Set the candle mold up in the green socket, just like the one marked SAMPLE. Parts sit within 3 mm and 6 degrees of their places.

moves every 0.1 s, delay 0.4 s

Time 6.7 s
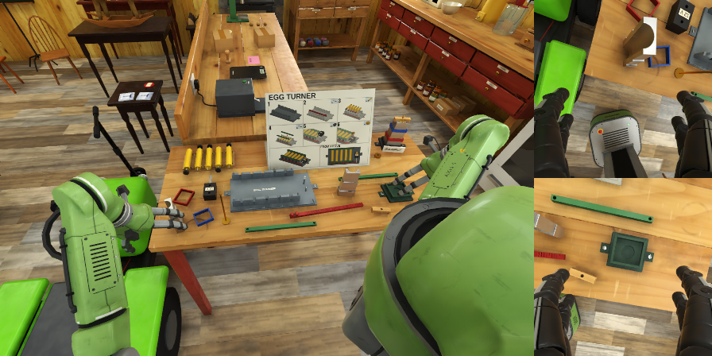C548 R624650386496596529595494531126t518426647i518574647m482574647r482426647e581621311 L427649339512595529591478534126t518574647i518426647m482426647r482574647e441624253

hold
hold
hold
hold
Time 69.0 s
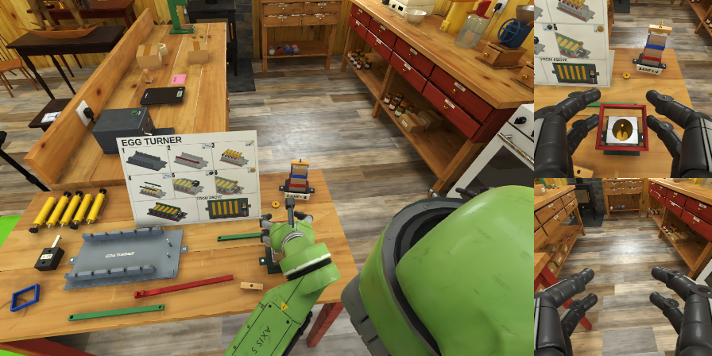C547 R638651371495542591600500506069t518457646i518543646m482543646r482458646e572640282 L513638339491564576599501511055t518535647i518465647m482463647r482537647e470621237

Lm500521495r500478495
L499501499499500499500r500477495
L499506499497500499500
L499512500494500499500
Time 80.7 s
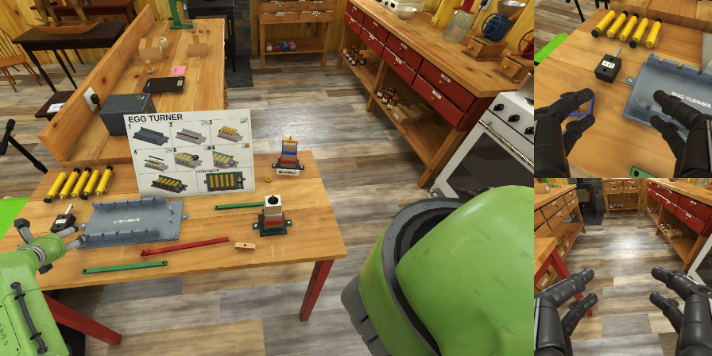C547 R638651371495542591600500506069t518457646i518543646m482543646r482458646e573640282 L352660341466566567589500546073t518545646i518456647m482455646r482545647e429625242

L483509497
L493505498
hold
L500500499
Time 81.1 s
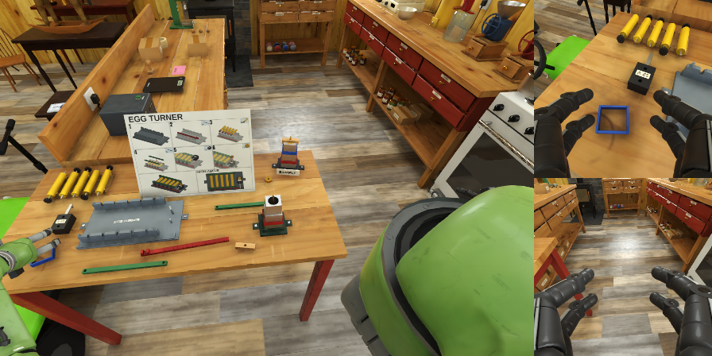C547 R639651371495542591600500506069t518457646i518543646m482543646r482458646e574640282 L333664339464564567588500548073t518545646i518456647m482455646r482545647e417622247

hold
L500501500
L500507500
L499513502
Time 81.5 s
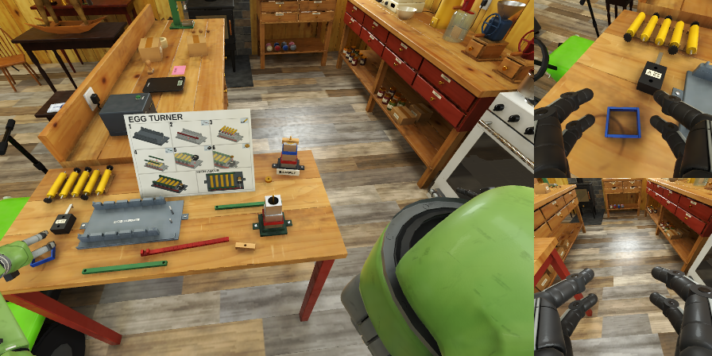C547 R639651371495542591600500506069t518457646i518543646m482543646r482458646e574640282 L330666339463564567588500548073t518545646i518456647m482455646r482545647e413621248

L499518503
L498519503
L498518503
L498514502
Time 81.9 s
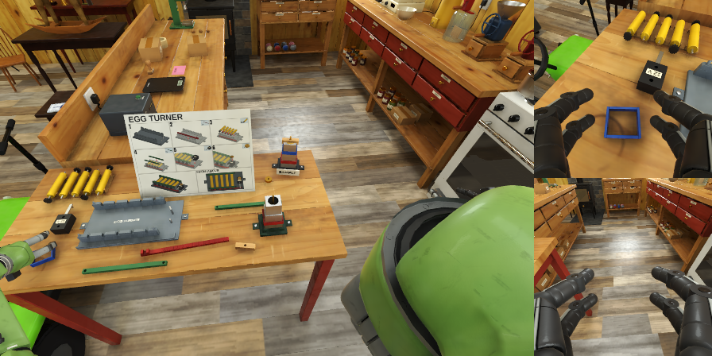C547 R639651371495542591600500506069t518457646i518543646m482543646r482458646e573640282 L330668339463564567588500548073t518545646i518456647m482455646r482545647e413621248

L499507501
L500502499
L500501498499500500500
Lt500497500i500503500m500504500r500497500
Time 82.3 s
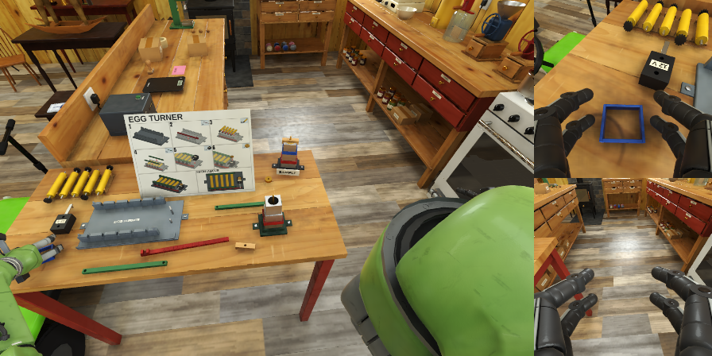C547 R639651371495542591600500506069t518457646i518543646m482543646r482458646e574640282 L329675341463564567588500548073t518545646i518456647m482455646r482545647e411621250

L500501499t500491500i500508500m500509500r500492500
Lt500488500i500512500m500512500r500488500
Lt500495500i500505500m500505500r500488500
Lt500496500i500505500m500505500r500495500
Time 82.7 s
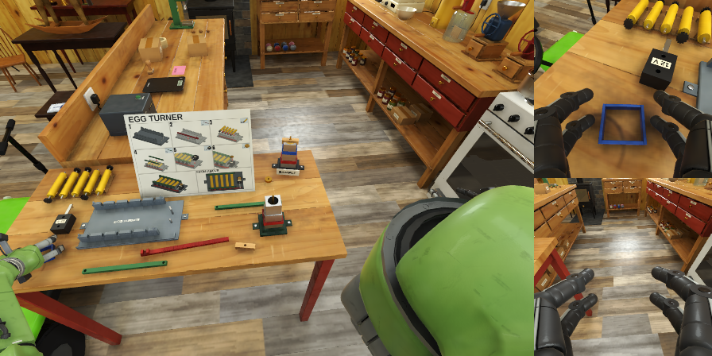C547 R639651371495542591600500506069t518457646i518543646m482543646r482458646e573640282 L329676341463564567588500548073t518544646i518456647m482455646r482545647e410621251

Lm500499500r500495500
Lt500494499i500510498m500509499r500490498
Lt500486497i500521495m500521496r500478495
Lt500481494i500528491m500530491r500469491
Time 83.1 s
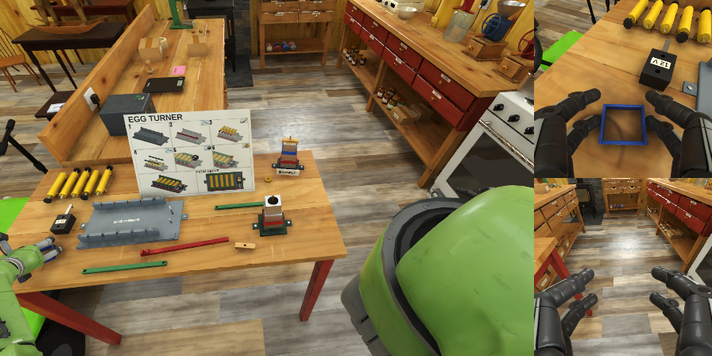C547 R638651371495542591600500506069t518457646i518543646m482543646r482458646e573640282 L329676341463565567588500548054t518535646i518465647m482464646r482537647e410621251

Lt500505502i500492502m500502501r500497501
Lr500497501
Lt500513503r500496500
Lr500495500
